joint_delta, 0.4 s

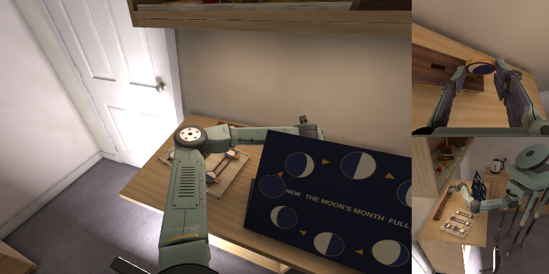R joints 6 92 90 97 -45 -50 78, 632 -615 71, 40 -75 -52, -49 -66 57, 48. Torso joints 599. Base. Camera 239 -23 510, 75 -21 -63, -26 -96 0

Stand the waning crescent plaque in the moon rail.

R500496503500507501498491
